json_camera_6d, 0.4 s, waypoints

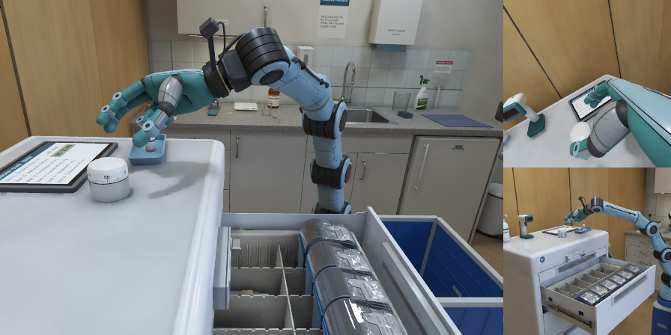R -211 -64 586, -59 75 -31, -73 -32 60, 86, tips 18 4 148, 28 107 149, 8 107 149, -12 48 79, -25 47 71. Camera 1515, 3 -92 -39
{"arm": {"position": [-0.211, -0.064, 0.586], "rotation": [-0.354, -0.576, -0.737, -0.729, -0.324, 0.603], "gripper": 0.086, "thumb": [0.018, 0.004, 0.148], "index": [0.028, 0.107, 0.149], "middle": [0.008, 0.107, 0.149], "ring": [-0.012, 0.048, 0.079], "little": [-0.025, 0.047, 0.071]}}

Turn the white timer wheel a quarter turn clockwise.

{"arm": {"position": [-0.178, -0.091, 0.616], "rotation": [-0.210, -0.428, -0.879, -0.909, -0.246, 0.336], "gripper": 0.086, "thumb": [0.018, 0.005, 0.148], "index": [0.029, 0.107, 0.149], "middle": [0.008, 0.108, 0.149], "ring": [-0.012, 0.048, 0.079], "little": [-0.025, 0.047, 0.071]}}
